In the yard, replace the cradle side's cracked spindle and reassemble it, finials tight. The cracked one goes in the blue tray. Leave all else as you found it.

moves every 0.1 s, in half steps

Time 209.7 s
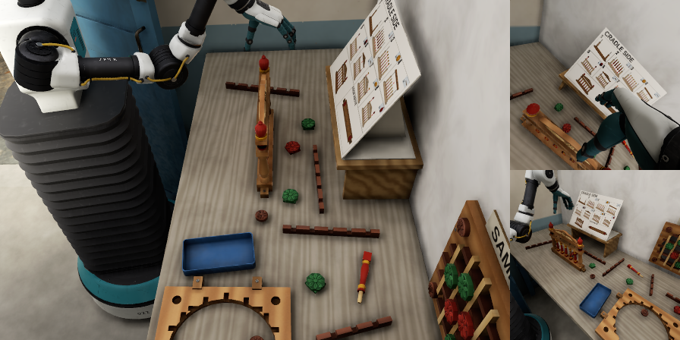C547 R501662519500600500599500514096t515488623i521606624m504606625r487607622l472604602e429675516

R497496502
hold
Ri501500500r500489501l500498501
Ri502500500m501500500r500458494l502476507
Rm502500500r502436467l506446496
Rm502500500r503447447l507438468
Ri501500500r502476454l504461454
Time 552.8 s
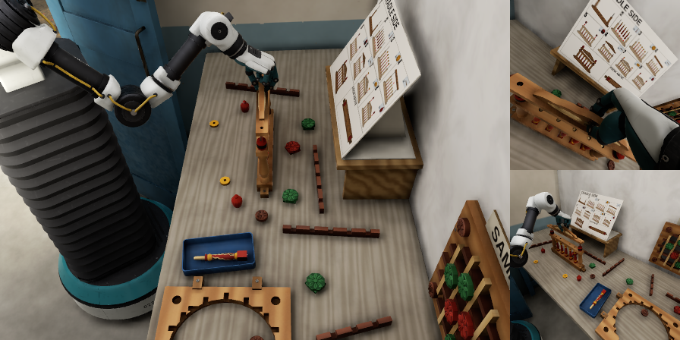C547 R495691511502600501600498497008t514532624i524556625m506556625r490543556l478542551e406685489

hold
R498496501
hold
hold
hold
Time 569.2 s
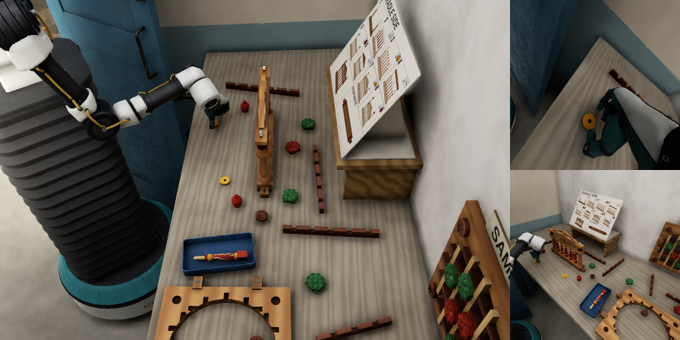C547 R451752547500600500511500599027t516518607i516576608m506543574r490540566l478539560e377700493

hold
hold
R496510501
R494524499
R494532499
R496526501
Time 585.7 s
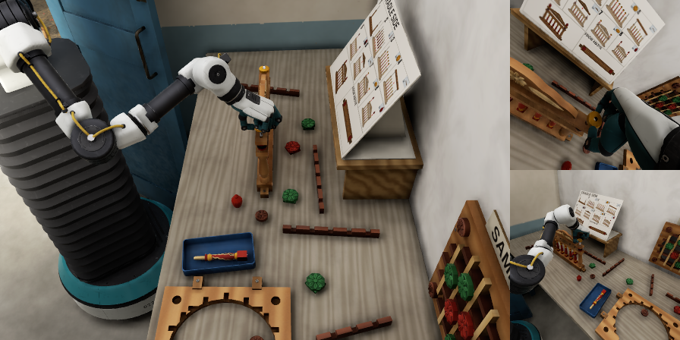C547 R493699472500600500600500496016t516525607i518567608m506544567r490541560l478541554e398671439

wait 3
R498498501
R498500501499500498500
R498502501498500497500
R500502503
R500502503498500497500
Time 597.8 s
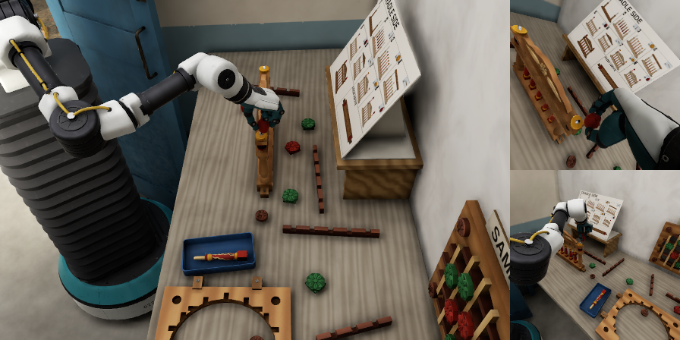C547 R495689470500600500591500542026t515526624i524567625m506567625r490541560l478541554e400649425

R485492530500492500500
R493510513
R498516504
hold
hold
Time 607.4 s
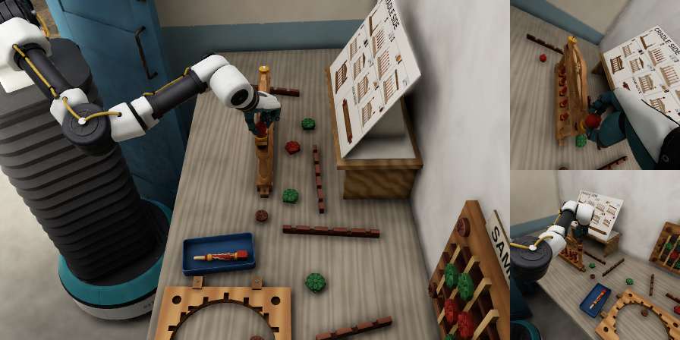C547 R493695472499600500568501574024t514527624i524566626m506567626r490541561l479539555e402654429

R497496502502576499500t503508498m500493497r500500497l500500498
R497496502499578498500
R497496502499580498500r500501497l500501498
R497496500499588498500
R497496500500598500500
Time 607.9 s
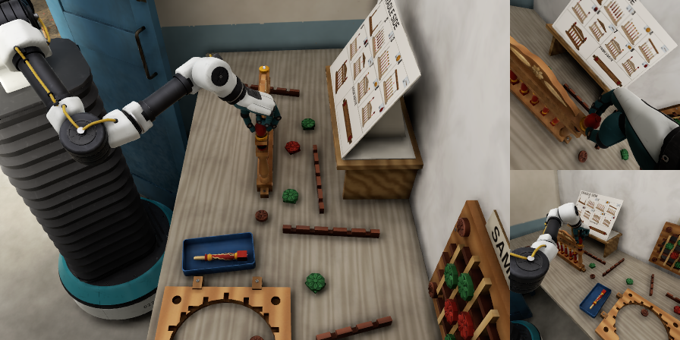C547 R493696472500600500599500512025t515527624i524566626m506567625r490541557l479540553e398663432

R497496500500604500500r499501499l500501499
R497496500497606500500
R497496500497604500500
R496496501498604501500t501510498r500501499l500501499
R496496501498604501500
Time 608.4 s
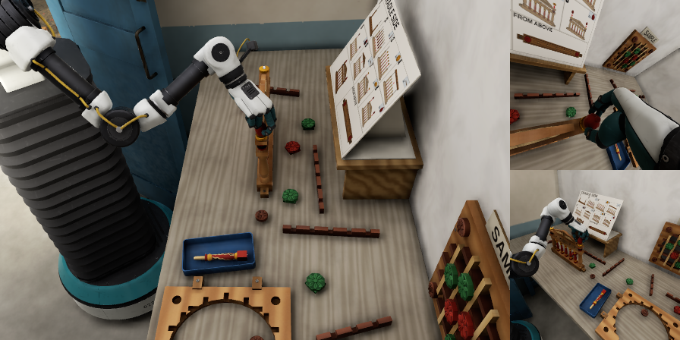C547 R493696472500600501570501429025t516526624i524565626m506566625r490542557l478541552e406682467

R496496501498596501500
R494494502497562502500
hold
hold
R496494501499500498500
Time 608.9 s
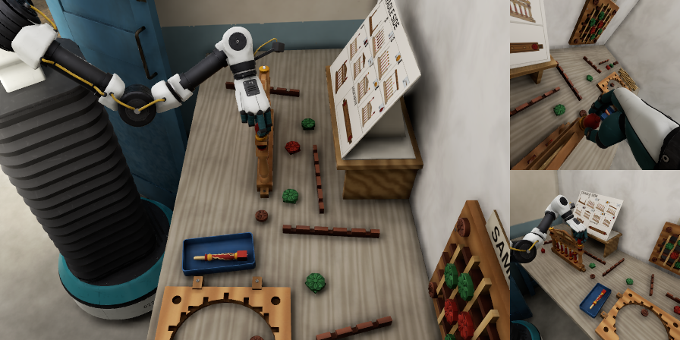C547 R493696472500600500531500405024t516526624i524565626m506565625r490543556l478542551e412678481

hold
Rt500510498i499493498m500496499
R496496501500490500500t500505499i499497499m500498499
R496496501500472500500t500499500i500499500m500499500
R496496501500444500500t500497500i500502500m500502500
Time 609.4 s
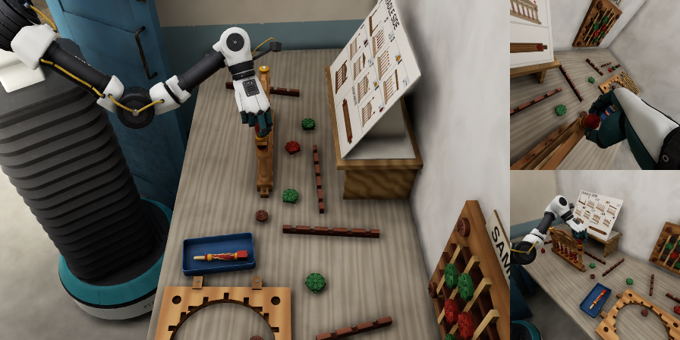C547 R493696472500600500539500408026t517525624i524566626m506566625r490543556l478542551e411680479

R496496501500412500500i500502500m500503500
R497496500500392500500
R497496500500384500500
R497496502500382500500t500501500
R497494505503384500500
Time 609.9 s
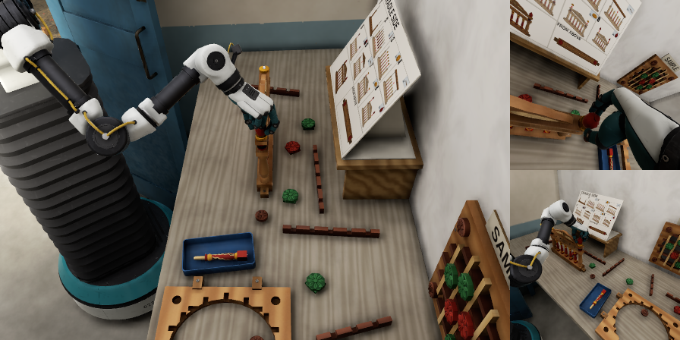C547 R493696472500600499597500475030t516523624i524568626m506569625r490543556l478542551e400675446

R496494508503392500500
R498494507503406500500
R498494504503416500500
R500494503503422500500
R500496500503424500500i500499499m500498499
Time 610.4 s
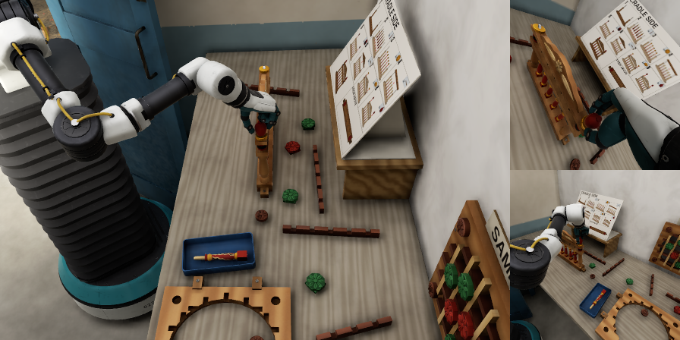C547 R493696472500600499583501556030t516524624i524569626m506570625r490543556l478542551e400653427

R502496499503426500500
R500496500500422500500
R498496501500418500500
R498496501500414500500i500500501
R497496502500416500500
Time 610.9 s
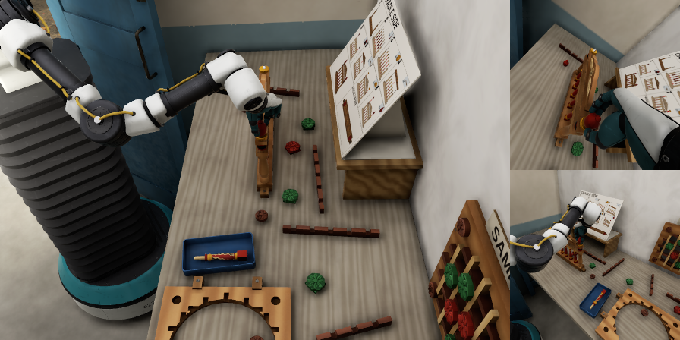C547 R493695472500600500527500596030t516524624i524569625m506569624r490543556l478542551e411658442

R497498502500422500500m500499500
R496498501500426500500
R494496502498446501500i500503499m500501500r500499502l500499501
R492494503
R493494501497494500500
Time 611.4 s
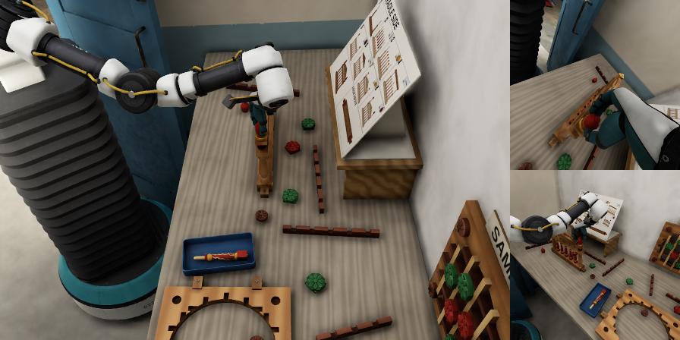C547 R493695473499600501475499597032t516522624i524570625m506569624r490542557l478541552e425653462

R493496498i500501500l500500501
Rt499502500
Rt499500500i500495500m500497501r500499508l501498508
R496496501499504498500
R496496501499510498500i500495500m500496501r500499507
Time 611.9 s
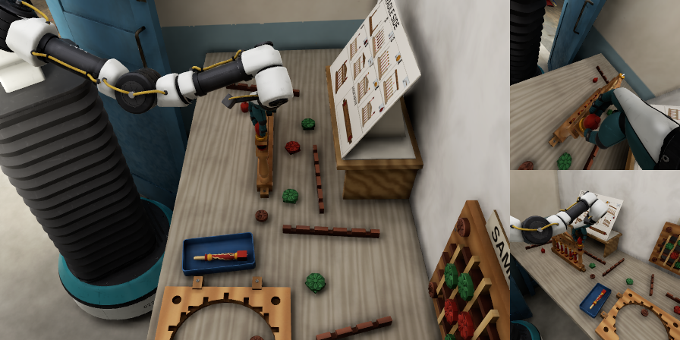C547 R493695473500600500476500597030t516523624i524568625m506567625r490540564l478539558e425653461

R494496499500522500500i500495500m500495500
R496496498500540500500i500495500m500495500
R496496498500562500500t500501500i499500500m500499500
R496496498499580498500t500505499i499498499m500497498r500500499l501500499
R496496498500586500500t500510498i499496498m500495497r500500497l501500497
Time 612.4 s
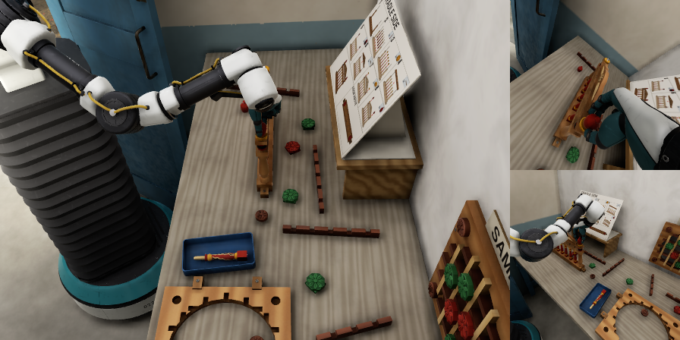C547 R493695472500600499518501598028t515523624i524566626m506566626r490540566l479539560e413659445

R496496498502586499500t501512497i499494498m500493497
R497496500502584499500t501510498m499492497r500500497l501500497
R496496501500580497500t501508498r500500497l501500497
R497496502500578497500m499491497
R498496501502578499500r500500497l500500498
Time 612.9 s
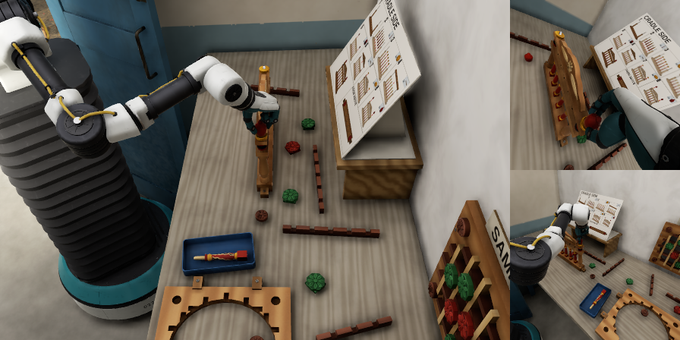C547 R493696473500600500579500562025t515526624i524565625m506567626r490540561l479539555e400653427

R497496500500580500500r500500497l500500498
R497496500499584498500
R497496500499592498500r500501497l500501498
R497496500499600498500
R496496498498604501500
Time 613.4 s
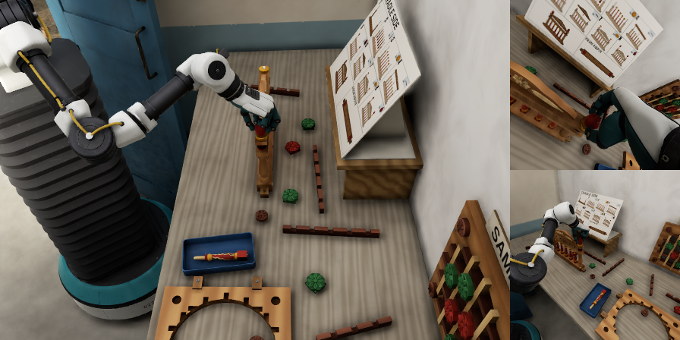C547 R493696472500600501599500489025t516526624i524565625m506566626r490541557l479540552e399671440

R496496498498604501500m500492497r500501499l500501499
R496496498498604501500
R494496499497606500500
R494496499498604501500m500494498r499501499l500501499
R494496502497588502500
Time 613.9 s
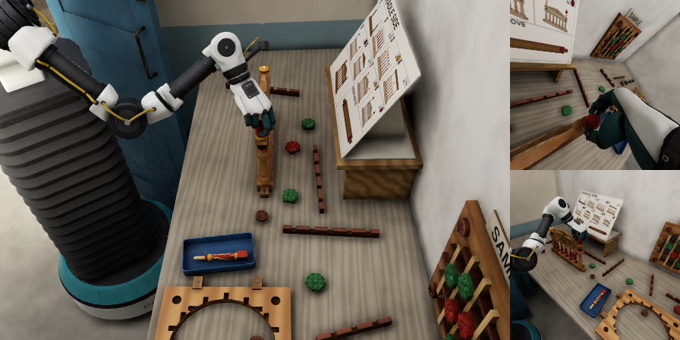C547 R493696472501600501552501414025t516525624i524565625m506566625r490542557l478541551e409681474

R494494502497552502500
hold
hold
R494496499499480498500t499508499i499495499m500494498r500501500
R496496501500458500500t499503499i500498499m500498499
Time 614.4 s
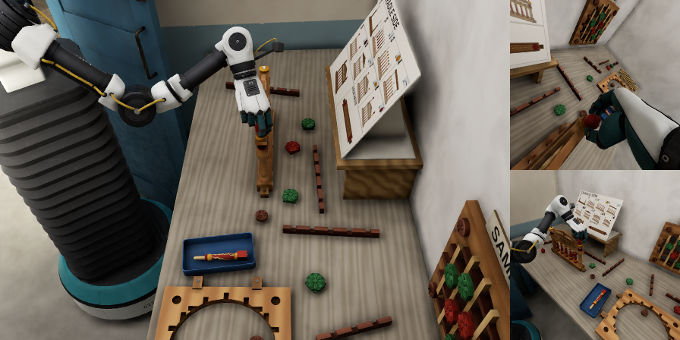C547 R493696472500600500535500406025t516525624i524565625m506566626r490542556l478542551e412679480

R496496501500426500500t500499500i500501500m500501500r500499500
R496496501500400500500t499498500i500502500m500502500r500499500
R496496501500384500500
R496496501500378500500
R495496504500378500500
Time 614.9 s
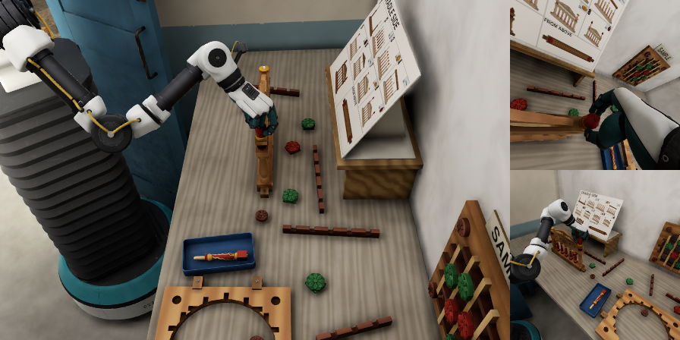C547 R493696471500600499593500464029t516523624i524568625m506568626r490542556l478542551e401678451

R496494508503382500500t500501500
R496494508503396500500t500502500
R496492508503410500500
R498494507502416499500i499497499
R498496504502420499500
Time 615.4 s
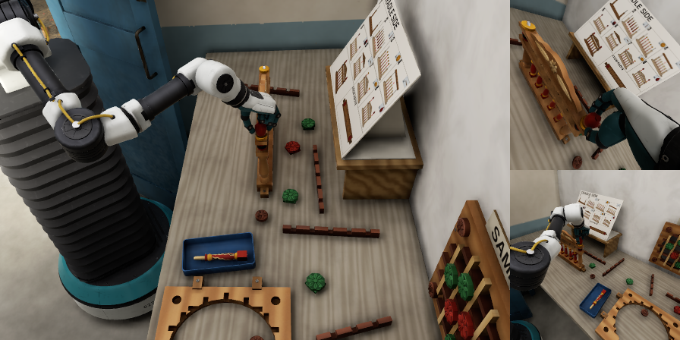C547 R493696472499600499587501549029t516525624i524569625m506569626r490542556l478542551e399654427

R498496501503424500500
R498496501503422500500i500498500
R498496501502418499500i500497500
R497496502500412500500
R497496502500414500500m500498499
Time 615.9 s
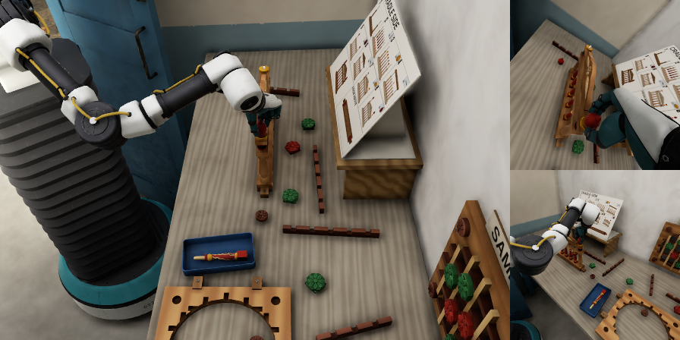C547 R493696472500600500534500594028t516525624i524568625m506569626r490542556l478542551e409658439

R497496502500420500500i500497499
R496496501499424498500
R494496502498434501500
R494496502498462501500
R494494502497486500500t500501499
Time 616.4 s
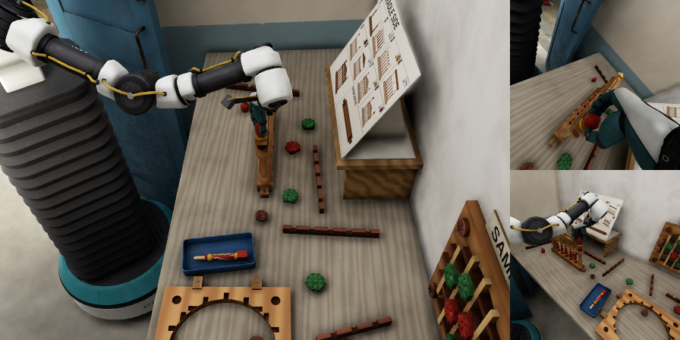C547 R493696473500600501476499597028t516523624i524566625m506567625r490542556l478542551e425653461

Rt500503499i500501500m500501501
hold
Rt500503499
Rt500503499
R494496502500502500500t499499501i499497501m500494500r500499510l501497509
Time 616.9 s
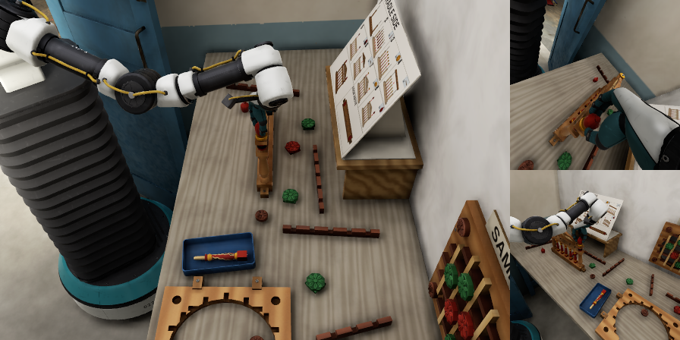C547 R493696472500600500475500597028t516524623i524567625m506568626r490541556l478542551e425653462

Rt499498501m500494499
R496496501500508500500t499498501i500496500m500493499
R496496498500522500500t500502500i500499500m500498499
R496496498500540500500t500508499i500498499m500497499r500500499l500501499
R496496495499564498500t501512498i499497499m500495498r500500497l501500497
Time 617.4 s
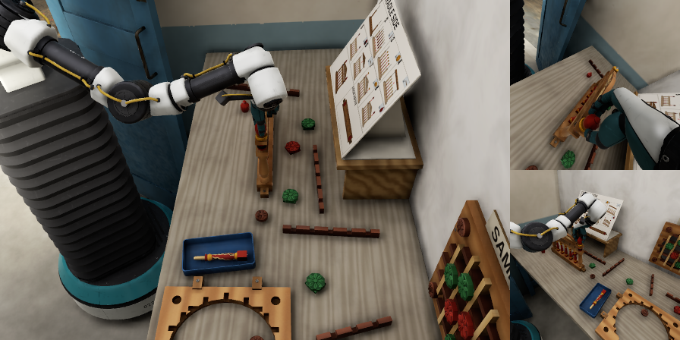C547 R493696473500600500495500600026t515524624i524565625m506565626r490541565l479539559e421656456

R495496497499580498500t501513497i499495498m500493497
R494496499502586499500t502510498i499494498r500500497l501500497
R496496501502586499500i499493498r500500497
R496496501502584499500l500500497
R494496502502580499500r500500497l500500498
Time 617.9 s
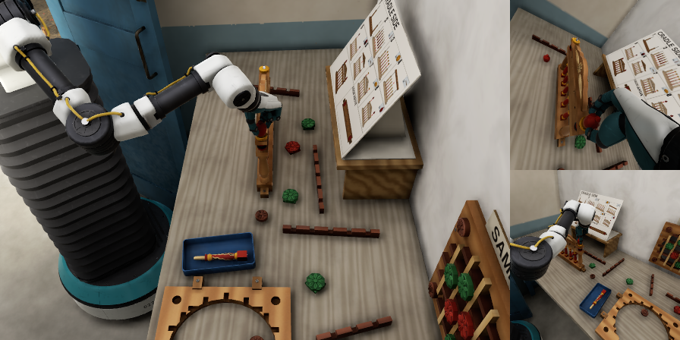C547 R493696472500600500564500577025t515526624i524566625m507566626r490540561l479539555e404655432

R494496502502578499500
R494496502500578500500r500501497l500501498
R495496504500580500500
R495496504500584500500
R496496501499594498500t504508498m499491497r500501498l500501499
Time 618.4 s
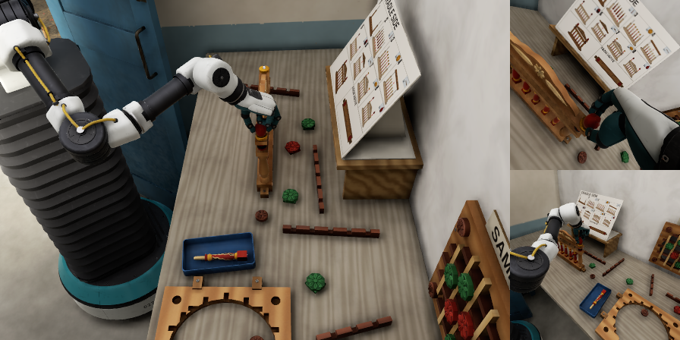C547 R493696472499600500599501516025t514526624i524566625m507566626r490541558l479540552e398660430

R496496501499600498500
R496496501499604498500
R496496501500604500500t501509498m500493497r499501499l500501499
R494496502498604501500
R495496504498604501500
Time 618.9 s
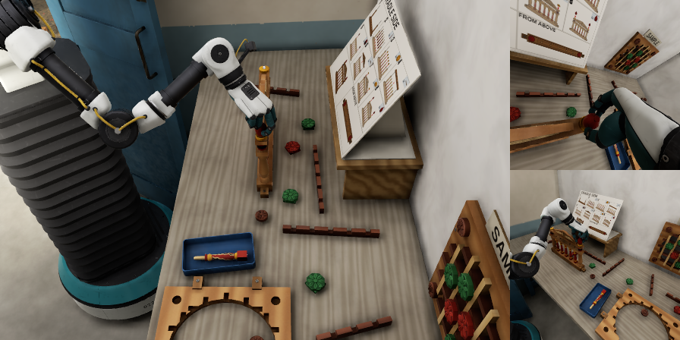C547 R493696472500600501573501431024t517526624i524566625m506564626r490542556l478542551e404681462

R497496502498602501500
R497496502498588501500
R495496504497552500500
hold
hold
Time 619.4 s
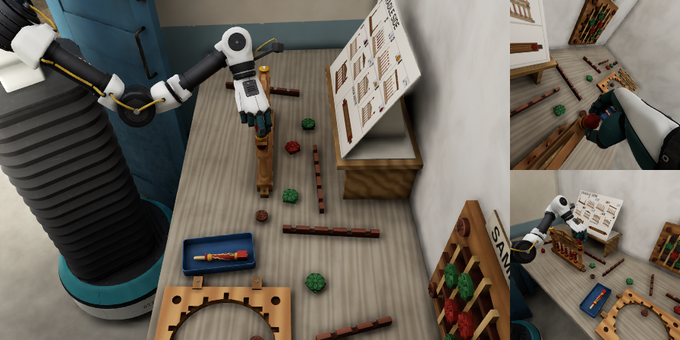C547 R493696472500600500531500405024t516525624i524565625m506565625r489542556l478542551e412679481

R496496501500480500500t501508498i499495498m500495498
R497496502500458500500t500503499i499498499m500498499
R497496502500426500500t499499500i500501500m500501500
R498496501500400500500t499497500i500502500m500503500
R497496500500386500500i500502500
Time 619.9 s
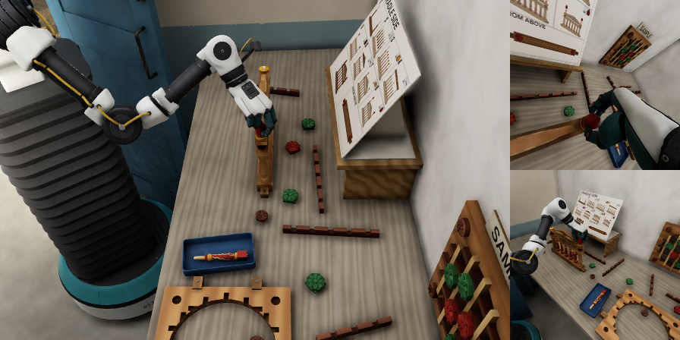C547 R493696472500600500578500438029t516523624i524567625m506567625r489543556l478542551e405682467

R496496501500384500500
R495494504500382500500t500501500i500502500m500503500r500499501l500499501
R497494505503386500500r500499502
R497494505503398500500
R498494504503412500500l501500501
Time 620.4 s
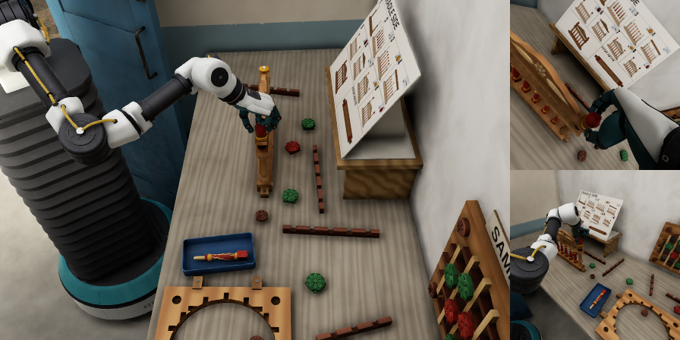C547 R493696472500600499597501523032t516524624i524570625m506570626r490541557l478541552e398660430

R500494503503420500500
R501496502503424500500
R502496499502426499500
R502496499500424500500
R500496500500420500500r500500502l500500502
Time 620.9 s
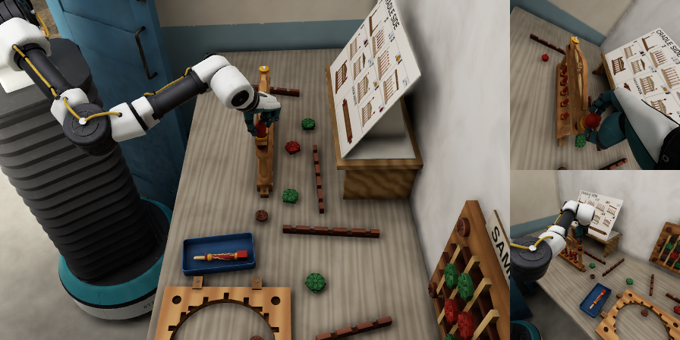C547 R493696472500600499554501584031t516524624i524570625m506570625r490542558l478541552e403655431

R500496503500414500500t499500500r501498503l500499504
R497498502500414500500r501497504
R498498504500420500500r500498504l500500503
R497498502498426501500r500500502l501500502
R494496502498434501500r500500502
